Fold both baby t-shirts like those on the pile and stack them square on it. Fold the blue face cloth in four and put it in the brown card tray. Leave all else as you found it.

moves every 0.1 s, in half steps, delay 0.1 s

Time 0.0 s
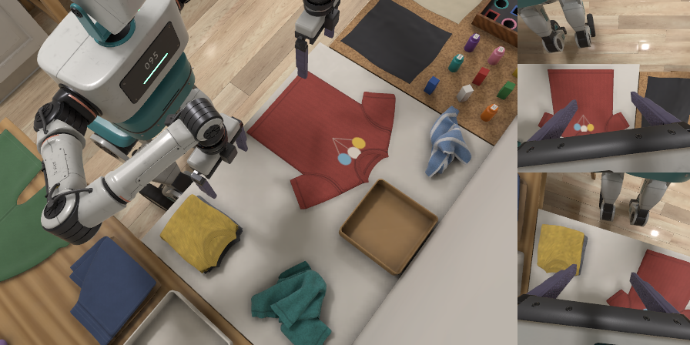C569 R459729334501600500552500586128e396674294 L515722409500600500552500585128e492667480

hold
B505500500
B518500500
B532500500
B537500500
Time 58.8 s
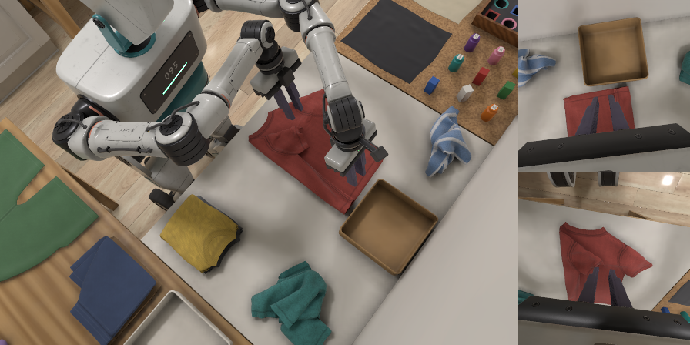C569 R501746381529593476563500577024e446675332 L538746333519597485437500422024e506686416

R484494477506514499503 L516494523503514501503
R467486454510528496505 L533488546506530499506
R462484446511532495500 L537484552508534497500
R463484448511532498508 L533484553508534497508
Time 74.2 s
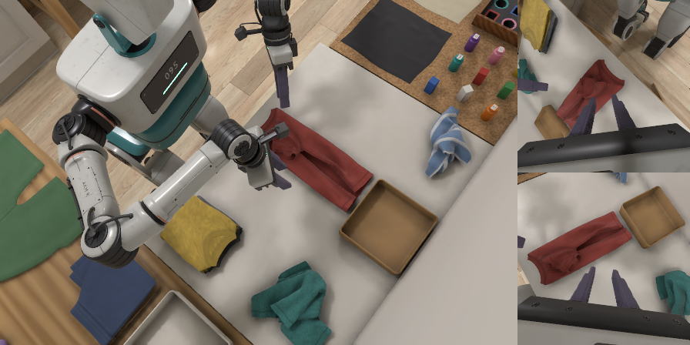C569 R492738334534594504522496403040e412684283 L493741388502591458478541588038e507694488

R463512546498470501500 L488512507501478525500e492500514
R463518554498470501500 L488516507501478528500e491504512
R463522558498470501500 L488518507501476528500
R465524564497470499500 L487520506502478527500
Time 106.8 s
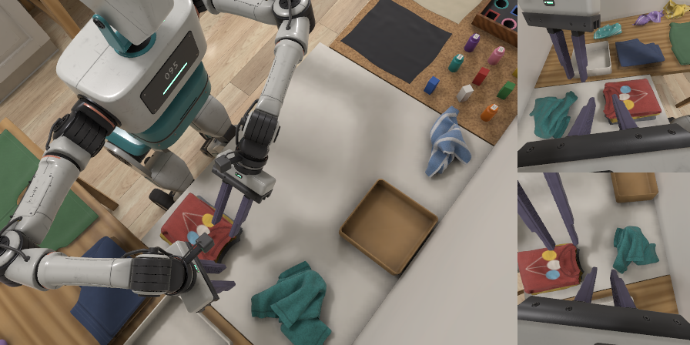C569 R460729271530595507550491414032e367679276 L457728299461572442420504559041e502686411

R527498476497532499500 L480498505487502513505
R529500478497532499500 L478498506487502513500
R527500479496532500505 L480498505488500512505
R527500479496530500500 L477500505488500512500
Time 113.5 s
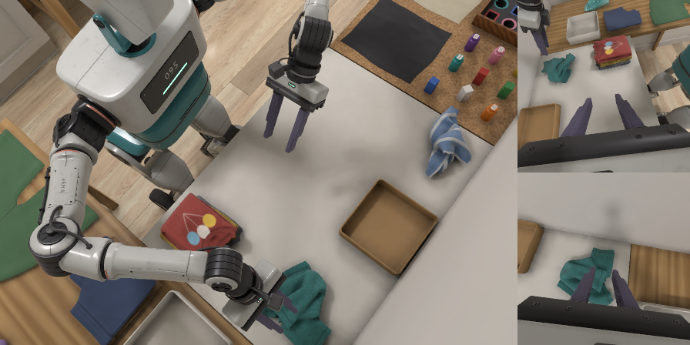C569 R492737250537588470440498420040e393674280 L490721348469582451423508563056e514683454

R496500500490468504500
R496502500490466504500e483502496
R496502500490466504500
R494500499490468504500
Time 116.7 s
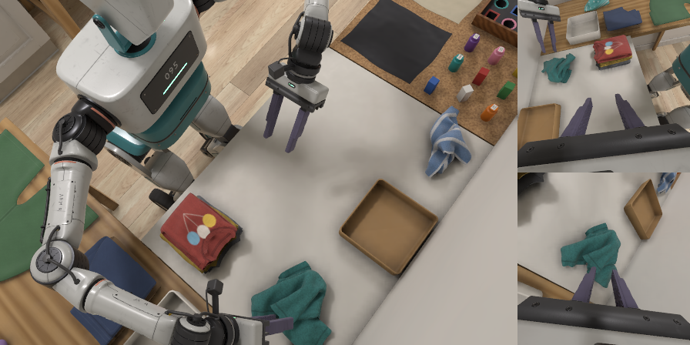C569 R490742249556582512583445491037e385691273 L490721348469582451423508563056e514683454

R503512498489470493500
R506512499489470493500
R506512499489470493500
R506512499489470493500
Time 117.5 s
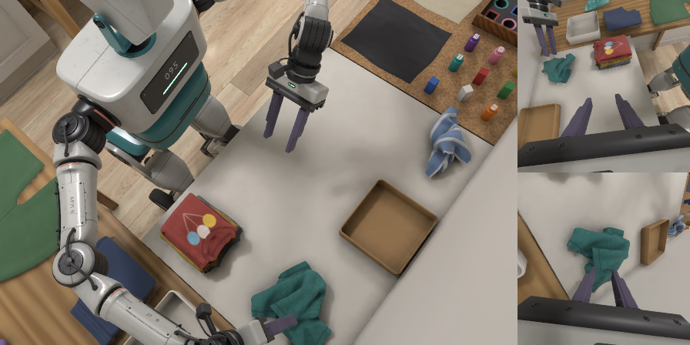C569 R492747248556579525569439538037e392697274 L490721348469582451423508563056e514683454

R503502501
hold
hold
R500510500
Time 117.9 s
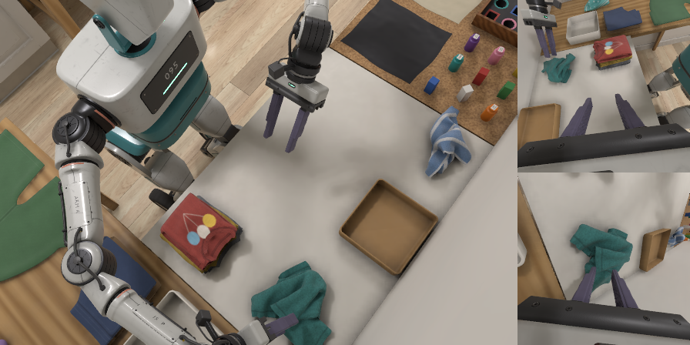C569 R493748248555579527565439546037e395698275 L490721348469582451423508563056e514683454

R499520498
R499524498
R500520500
R501514502
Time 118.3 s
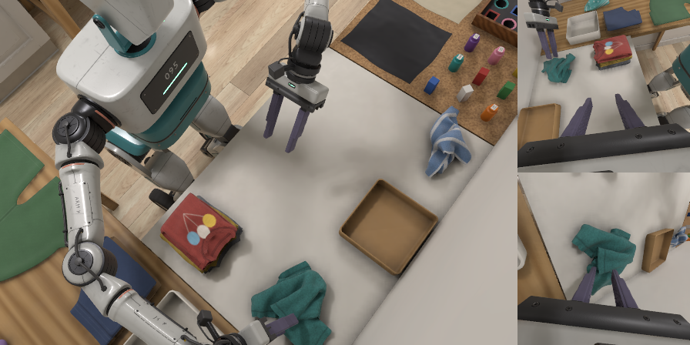C569 R493752248555579527565439545037e395700275 L490721348469582451423508563056e514683454

R501510502
R504506502
R505504504
R507502507
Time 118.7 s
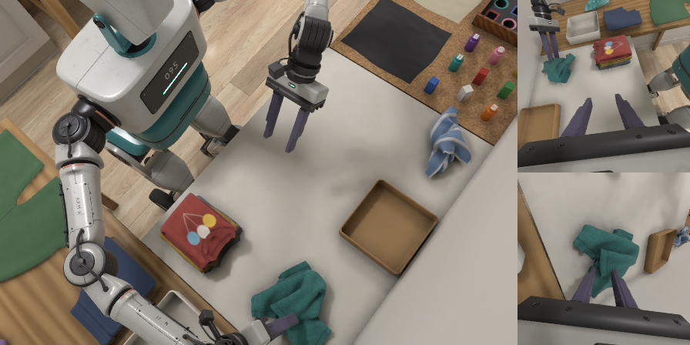C569 R493754248555579527565439545037e395701274 L490721348469582451423508563056e514683454

R509502511500500500497
R511500514500500500509
R511500514e501490502
R508500509
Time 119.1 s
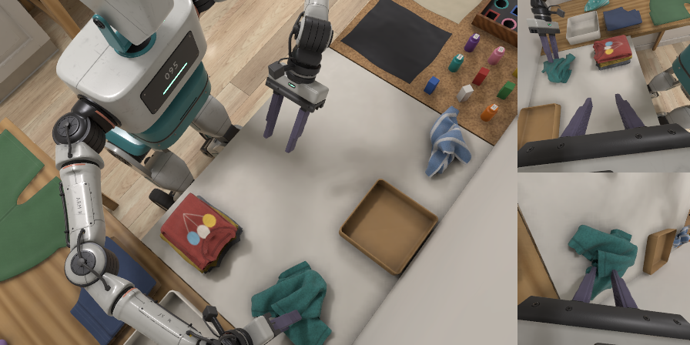C569 R495755250555579527565439545036e396701275 L490721348469582451423508563056e514683454

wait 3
R500500500
hold
hold
R500502500500500500492
R501504497500500500490
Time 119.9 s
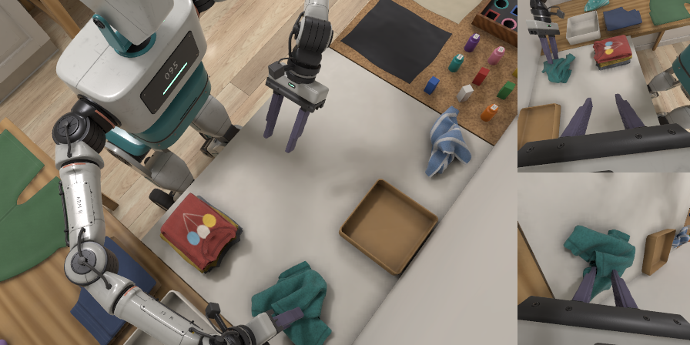C569 R496754251555579527565439545036e396700275 L490721348469582451423508563056e514683454

R501504497500500500490
R500504500500500500490
R500504500500500500490
R499504498500500500490
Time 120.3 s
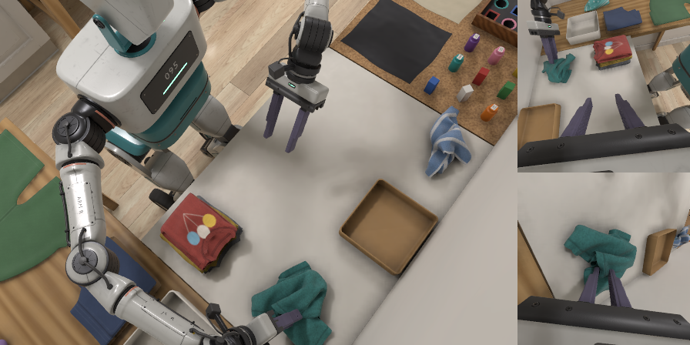C569 R496755251555579527565439545023e396700275 L490721348469582451423508563056e514683454

R500502500500500500492
R500502500500500500494
hold
hold
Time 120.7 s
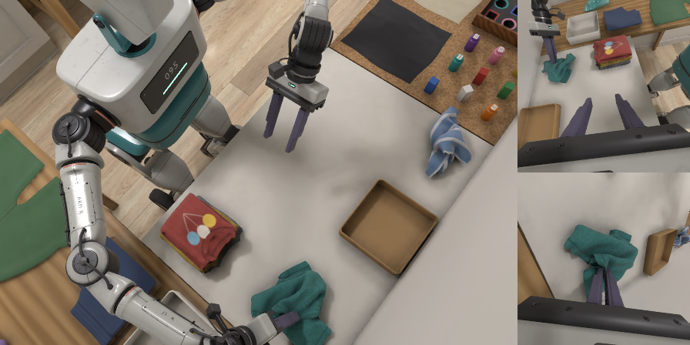C569 R496756251555579527565439545006e396700275 L490721348469582451423508563056e514683454

hold
hold
R500480507497504502500
R498460513494508506500
R500452514493510507500
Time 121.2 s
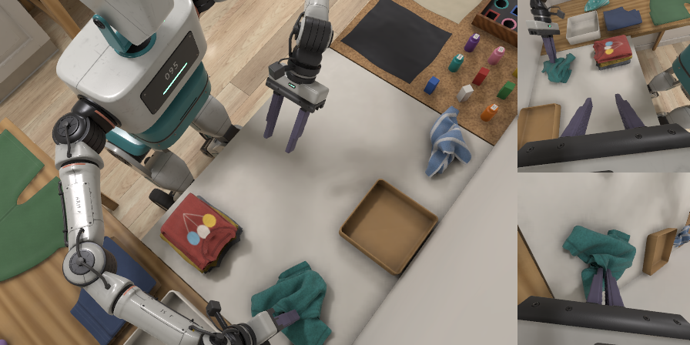C569 R496755252555580525566440545006e395699275 L490721348469582451423508563056e514683454

R502454515493510507500
R503454520494510506500
R504454521493512504500
R505454520493514504500
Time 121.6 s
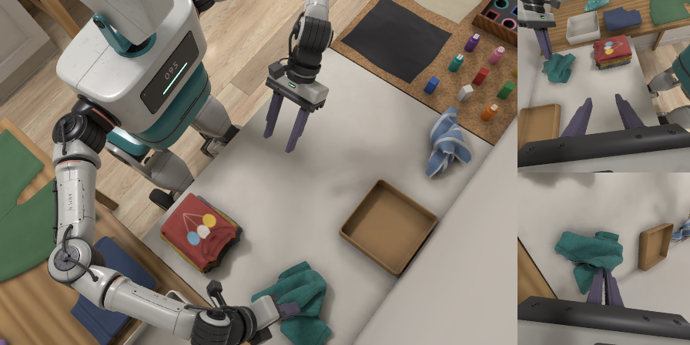C569 R496743256553584516573446542006e392692274 L490721348469582451423508563056e514683454

R508454521493514504500
R510456524493512504500
R510460524493512504500
R507474515
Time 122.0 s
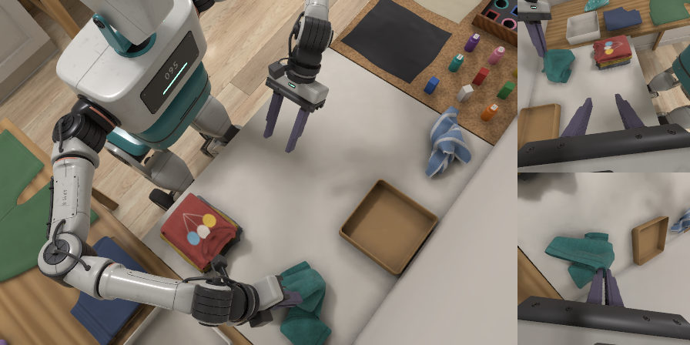C569 R498733261551586505579451537006e391685276 L490721348469582451423508563056e514683454

hold
hold
hold
R500500500499500498500
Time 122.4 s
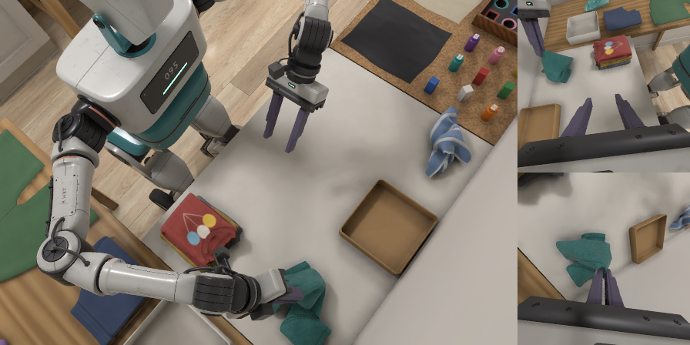C569 R499731262551586504580452536006e392683276 L490721348469582451423508563056e514683454

hold
R500500500500502500500
hold
hold
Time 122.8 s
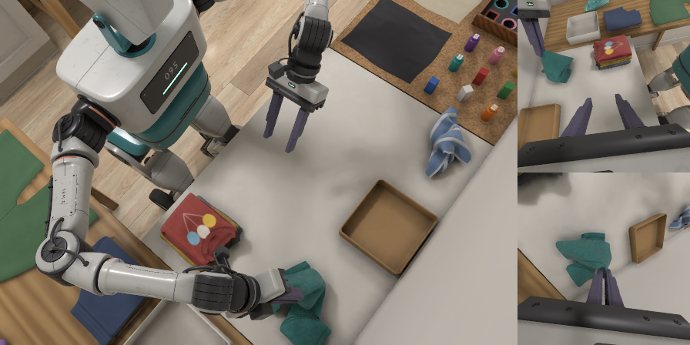C569 R499731262551586503580451535006e391683276 L490721348469582451423508563056e514683454

hold
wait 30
R499470503500506500500 L509494525495496503500
R497442507501514497500e491468508 L517488551491492508500
R496428512501518497500 L521486560490490511500
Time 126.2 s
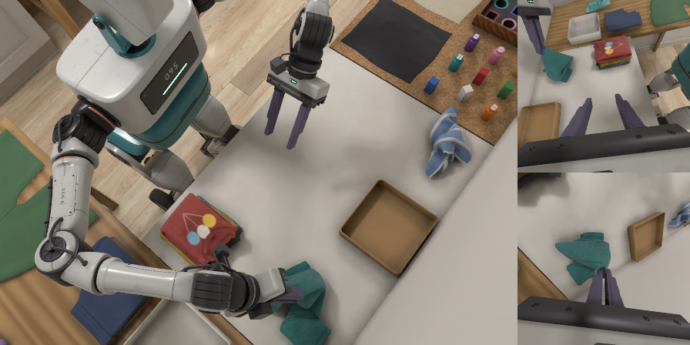C569 R499727262552586501581451533006e392682276 L491720352469580449422509561056e514684457

R495432510500518500500 L518486555490492511500
R495434510500518500500 L517486551490492511500
R497432514501518497500 L517488551493492511500
R497432514501518497500 L516486549492492510500
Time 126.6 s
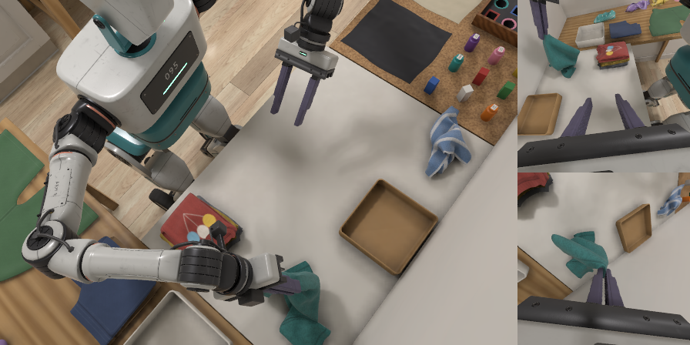C569 R498713264552585495584450523006e390674279 L495717362467574441417507556056e512689474

R495432515501518497500 L517486546492492510500
R495432515499518498500 L517488543490490511500
R496432517501518497500 L515488540490492511500
R496430517504518495500e502462522 L515486540489492509500
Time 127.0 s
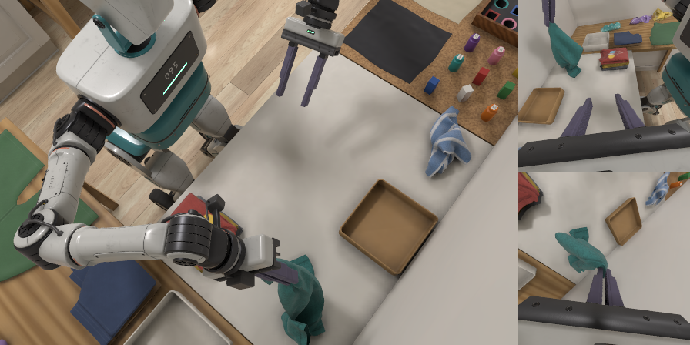C569 R496696268553584487585448509006e391668282 L499714374465566433413504549056e508694487

R496426517505518492500 L514486538490492506500
R497422521505520492500 L514484538489492505500
R498420523506520491500 L516484537487490506500
R499422524506520491500 L516484537487492506500
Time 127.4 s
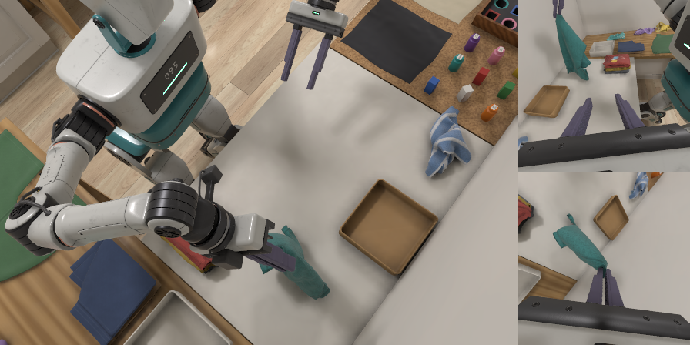C569 R496680272555582482582443495006e391660287 L502711382467558425410504543056e502697498

R499424524506520491500 L515486535489492505500
R499428524506520491500 L514486531489490505500
R498434527505520492500 L511486526487492506500
R498446532505520492500 L510490520487492506500
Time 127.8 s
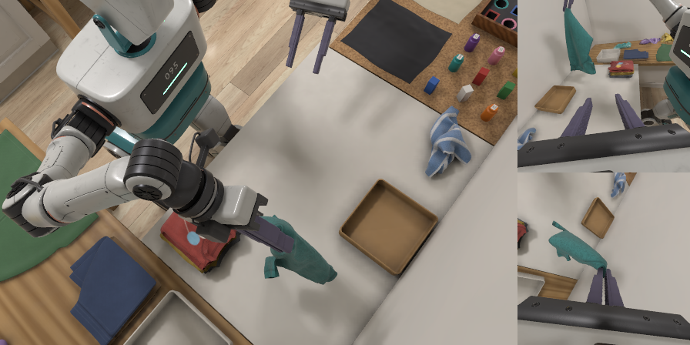C569 R495663278557579478576439480006e394652293 L506707390471549418407504536056e494700507

R499456533506520491490 L508492514489492505500
R499466536509516492500 L505492509491494505500
R498474539513512494500 L503494505495496503500
R500478545514512496500 L503496505497496502500
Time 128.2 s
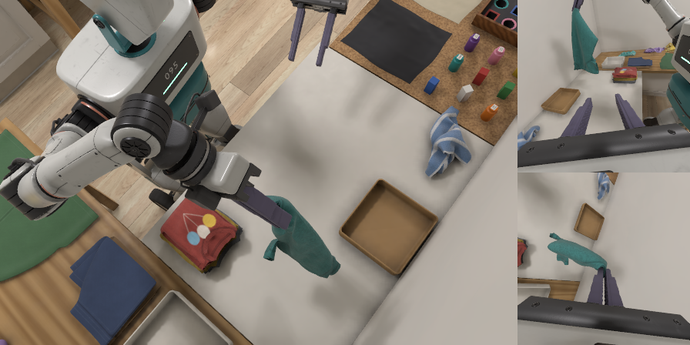C569 R495654286558577474569436466005e395647299 L507705393473541413405503530056e488701512

R500478549514512496500e503480524 L503494505497498502500
R500480554514510496500e501480525 L503494505497498502500
R502482557514510496500 L504496502497498502500
R503486562516512495500 L501498502498498504500
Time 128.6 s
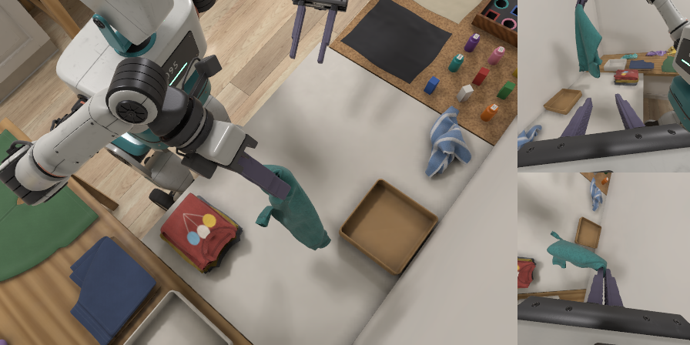C569 R495650297559578478564439454005e396643304 L508704394475539411404502528056e486701514

R503484566516512495500 L502496503498496504500
R503486569514510496500 L502496503497496502500
R503490573514510496500
R502496576514512496500 L501500502497498502500
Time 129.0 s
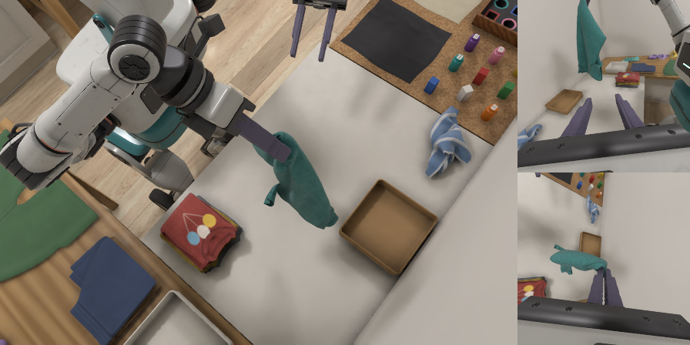C569 R495646312560578481558442442005e397640309 L508704394476536410403501526056e485701515

R502496572513512494500 L500498500497496502500
R502498546510506496500
R502500515
hold
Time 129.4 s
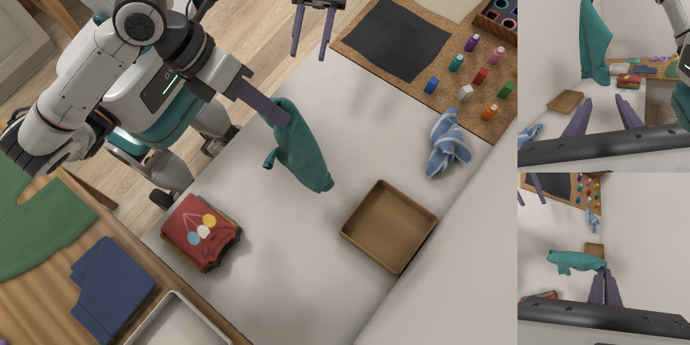C569 R496646324561578483552445434005e398638314 L508703394477534409403500524056e484701516

hold
hold
hold
hold
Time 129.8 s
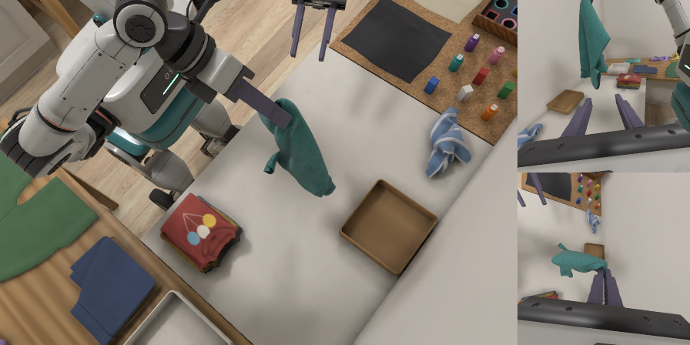C569 R496646324561578484552446434005e398638314 L508703394477534409403500524056e484701516

hold
hold
hold
hold
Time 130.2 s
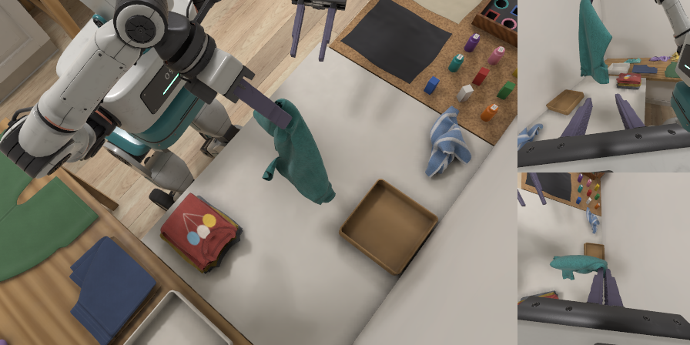C569 R496646324561578484552446435005e398638314 L508703394477534409403500524056e484701516

hold
R500500500500502500500
hold
hold
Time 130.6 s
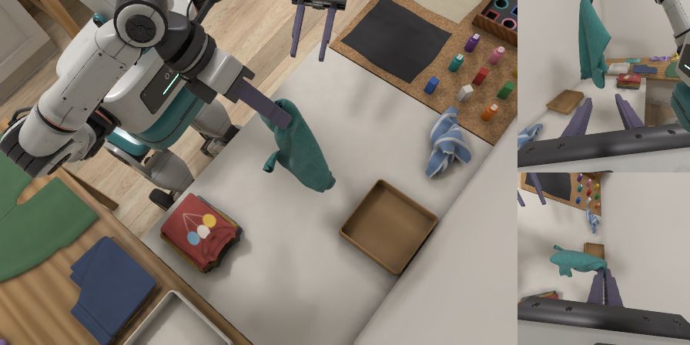C569 R496646324560578484552446434005e398638314 L508703394477534409403500524056e484701516

hold
hold
hold
hold
